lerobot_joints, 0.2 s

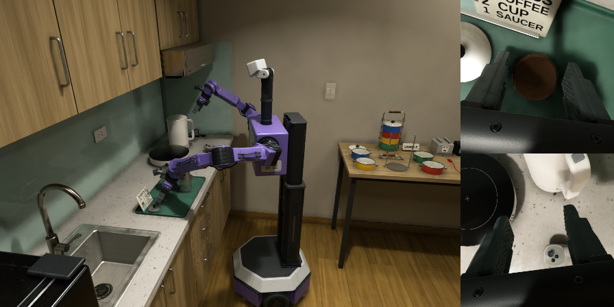R joints 163 92 54 112 36 121 -4, 461 -495 1133, 53 -22 -82, -38 -92 0, 55. L joints 110 37 52 94 61 51 47, 640 188 848, 52 -5 -85, -10 -99 0, 58. Torso joints 685. Base. Camera 325 1631 1705, -4 -92 -39, -100 5 -2
{"right_j1.pos": 162.6, "right_j2.pos": 91.9, "right_j3.pos": 54.0, "right_j4.pos": 111.7, "right_j5.pos": 36.4, "right_j6.pos": 121.2, "right_j7.pos": -3.9, "right_grip.pos": 59, "left_j1.pos": 109.9, "left_j2.pos": 37.5, "left_j3.pos": 51.6, "left_j4.pos": 94.1, "left_j5.pos": 61.4, "left_j6.pos": 50.8, "left_j7.pos": 47.0, "left_grip.pos": 62, "t1.pos": 684.7, "forward.pos": 0.0, "left.pos": 0.0, "turn_left.pos": 0.0}

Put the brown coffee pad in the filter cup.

{"right_j1.pos": 162.6, "right_j2.pos": 91.9, "right_j3.pos": 54.0, "right_j4.pos": 111.8, "right_j5.pos": 36.4, "right_j6.pos": 121.2, "right_j7.pos": -3.9, "right_grip.pos": 59, "left_j1.pos": 109.9, "left_j2.pos": 37.4, "left_j3.pos": 51.6, "left_j4.pos": 94.1, "left_j5.pos": 61.4, "left_j6.pos": 50.8, "left_j7.pos": 47.0, "left_grip.pos": 59, "t1.pos": 684.8, "forward.pos": 0.0, "left.pos": 0.0, "turn_left.pos": 0.0}
